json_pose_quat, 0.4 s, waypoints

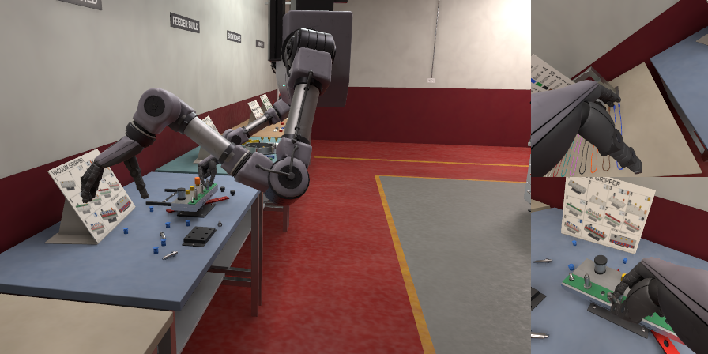R 332 -481 131, 1 37 -93, 97 -24 -9, 1, tips 14 35 124, 21 55 126, 5 45 63, -12 43 56, -28 40 51. L 498 375 335, 0 0 -100, -100 0 0, 96, tips 15 12 123, 26 -105 124, 5 -106 125, -16 -106 122, -40 -102 103. Base. Camera 260 1352 615, -9 -97 -24, -100 9 1
{"right": {"position": [0.332, -0.481, 0.131], "rotation": [0.148, -0.777, -0.600, -0.118], "gripper": 0.001, "thumb": [0.014, 0.035, 0.124], "index": [0.021, 0.055, 0.126], "middle": [0.005, 0.045, 0.063], "ring": [-0.012, 0.043, 0.056], "little": [-0.028, 0.040, 0.051]}, "left": {"position": [0.498, 0.375, 0.335], "rotation": [0.000, 0.707, -0.707, 0.000], "gripper": 0.096, "thumb": [0.015, 0.012, 0.123], "index": [0.026, -0.105, 0.124], "middle": [0.005, -0.106, 0.125], "ring": [-0.016, -0.106, 0.122], "little": [-0.040, -0.102, 0.103]}, "base": [0.000, 0.000, 0.000]}

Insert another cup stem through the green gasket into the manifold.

{"right": {"position": [0.341, -0.518, 0.127], "rotation": [0.220, -0.791, -0.534, -0.200], "gripper": 0.000, "thumb": [0.017, 0.044, 0.122], "index": [0.020, 0.045, 0.122]}, "left": {"position": [0.498, 0.375, 0.336]}}
